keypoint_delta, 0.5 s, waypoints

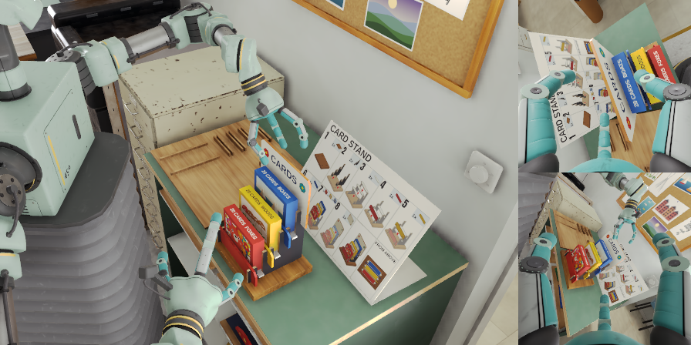R -89 651 549, 10 11 99, 96 -25 -7, 142, tips 0 -82 147, 71 41 147, -71 41 147. L 65 681 901, 43 82 -39, -80 14 -59, 95, tips 0 56 147, 48 -28 147, -48 -28 147. Base. Camera 1017, 1 64 77, 100 -1 0

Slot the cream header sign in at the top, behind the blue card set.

R499500501501500499500499499t500500500m500500500 L395465545496502498503500504t500502500i502499500m498499500 B500500500
